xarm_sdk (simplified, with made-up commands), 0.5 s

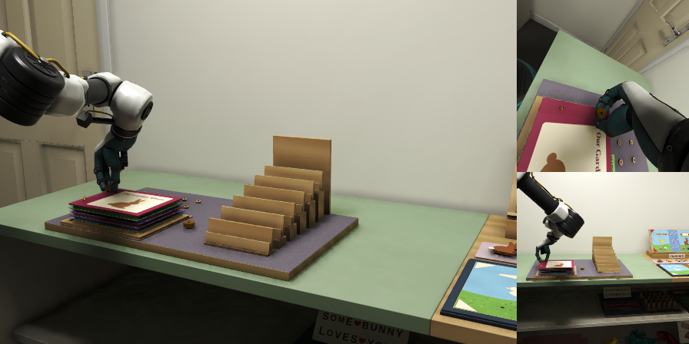R 369 -382 79, -1 0 -100, 61 79 0, 16, tips 15 32 123, 25 63 125, 6 63 126, -9 41 61, -21 39 55. Base. Camera -794 -989 400, 95 21 -23, 21 -98 -1
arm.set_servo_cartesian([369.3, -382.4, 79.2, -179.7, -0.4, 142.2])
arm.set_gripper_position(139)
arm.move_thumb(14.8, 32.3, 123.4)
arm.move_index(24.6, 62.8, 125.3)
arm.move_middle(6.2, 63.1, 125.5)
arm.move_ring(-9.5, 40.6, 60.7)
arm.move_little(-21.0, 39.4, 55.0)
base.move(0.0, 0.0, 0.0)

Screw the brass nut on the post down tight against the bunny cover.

arm.set_servo_cartesian([368.2, -380.5, 78.8, -180.1, 0.0, 94.2])
arm.set_gripper_position(6)
arm.move_thumb(16.7, 40.4, 121.4)
arm.move_index(22.7, 54.7, 123.2)
arm.move_middle(6.2, 55.9, 122.6)
arm.move_ring(-10.5, 41.6, 56.8)
arm.move_little(-21.1, 40.6, 52.3)
